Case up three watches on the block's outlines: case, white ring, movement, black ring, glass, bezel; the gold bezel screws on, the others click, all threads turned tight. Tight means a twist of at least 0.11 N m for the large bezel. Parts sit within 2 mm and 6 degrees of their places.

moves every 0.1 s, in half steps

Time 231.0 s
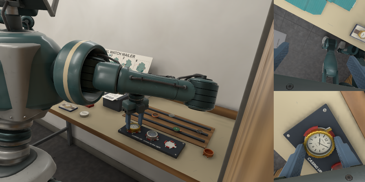C522 R509614431500600500586499551055e553547371 L374569484500600500595500469110e309502447

R500502498498610500500
R500502500500612500500
R500502500500612500500
R500502500500610502500
R500502500500610502500
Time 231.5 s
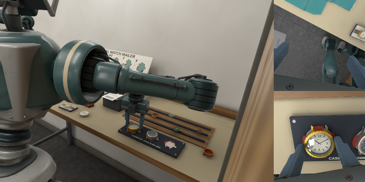C522 R509614431500600500590500456055e553547371 L374569484500600500595500469110e309502447

R500502500500610500500
R500502500498610500500e500498504
R500502500500606502500
R500502500500590500500
R500502500500564500500
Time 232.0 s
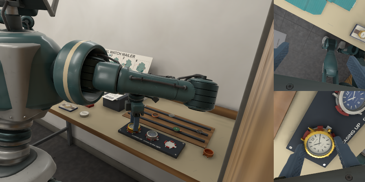C522 R509614431500600500518500402055e553547371 L374569484500600500595500469110e309502447

R500502500500536500500
hold
R500502500500504500500
hold
R500502500500500500500
R500500500500492500500
